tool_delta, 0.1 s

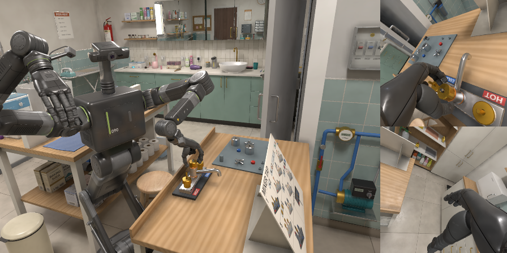R -367 238 698, 0 100 0, 72 0 -69, 96, tips 15 -12 123, 21 106 124, 4 106 125, -13 107 122, -28 104 102. L -10 589 1028, 4 100 3, -87 5 -49, 46, tips 15 -16 124, 24 -77 125, 7 -77 125, -10 -40 66, -21 -39 59. Base. Camera 703, -1 37 93, 100 4 0

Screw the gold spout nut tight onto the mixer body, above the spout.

R499500500 L500501501500500500488t500492500i500508500m500509500r500500500l500499499 B500500500
